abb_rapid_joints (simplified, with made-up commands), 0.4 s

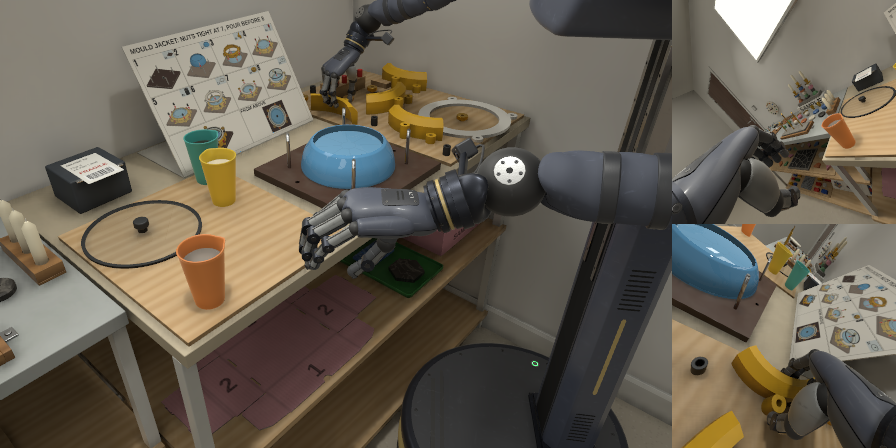R joints 32 44 -20 27 94 -64 -97, 498 -528 845, 0 0 -100, 69 72 0, 40, tips 15 16 125, 23 68 126, 6 74 126, -10 40 66, -22 39 60. L joints -45 31 10 128 -19 -24 53, 374 354 992, 50 7 -87, -86 -11 -50, 44, tips 15 -18 124, 21 -76 125, 4 -77 125, -12 -77 121, -27 -78 109. Torso joints 877. Base. Camera 291 866 1396, 13 -82 -56, -99 -15 -1
T_ROB_R: MoveAbsJ [31.5,43.7,-20.0,27.3,94.5,-64.4,-97.4], v10, fine, tool0;
T_ROB_R: g_MoveTo 39.9;
T_ROB_R: Set_thumb [15.1,16.1,124.7];
T_ROB_R: Set_index [23.4,68.1,125.5];
T_ROB_R: Set_middle [6.3,73.9,125.5];
T_ROB_R: Set_ring [-9.7,40.4,66.1];
T_ROB_R: Set_little [-21.5,39.1,60.1];
T_ROB_L: MoveAbsJ [-45.1,31.0,9.7,128.2,-19.2,-24.4,53.2], v10, fine, tool0;
T_ROB_L: g_MoveTo 43.6;
T_ROB_L: Set_thumb [14.7,-18.0,124.0];
T_ROB_L: Set_index [20.7,-76.4,125.3];
T_ROB_L: Set_middle [3.7,-76.7,124.9];
T_ROB_L: Set_ring [-12.3,-76.8,121.4];
T_ROB_L: Set_little [-27.3,-78.4,109.5];
Set_torso [877.2];
Set_base [0.0,0.0,0.0];

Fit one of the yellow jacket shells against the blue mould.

T_ROB_R: MoveAbsJ [31.5,43.7,-20.0,27.4,94.5,-64.4,-97.4], v10, fine, tool0;
T_ROB_R: g_MoveTo 20.6;
T_ROB_R: Set_thumb [17.0,41.6,118.8];
T_ROB_R: Set_index [22.6,56.4,121.8];
T_ROB_R: Set_middle [6.3,62.2,121.6];
T_ROB_R: Set_ring [-9.7,40.4,63.1];
T_ROB_R: Set_little [-20.5,39.1,57.1];
T_ROB_L: g_MoveTo 43.8;
T_ROB_L: Set_thumb [14.8,-17.7,124.0];
T_ROB_L: Set_index [20.7,-76.5,125.3];
T_ROB_L: Set_ring [-12.3,-76.9,121.4];
T_ROB_L: Set_little [-27.3,-78.5,109.4];
